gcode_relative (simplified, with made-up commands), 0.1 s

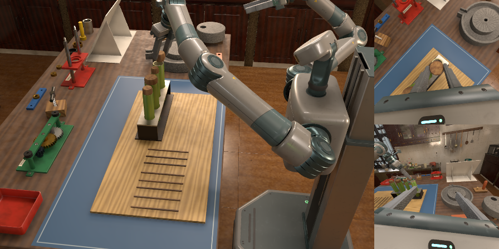R 310 -540 355, 94 14 -31, 6 -97 -25, 128. L 656 -231 259, 29 -24 -92, -63 -78 1, 45. Base. Camera 335 1169 996, 12 -78 -61, -99 -14 0

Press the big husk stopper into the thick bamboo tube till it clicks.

T2 G91 G1 X0.5 Y-0.7 Z-1.0 A0.0 B0.0 C0.0 S34.9
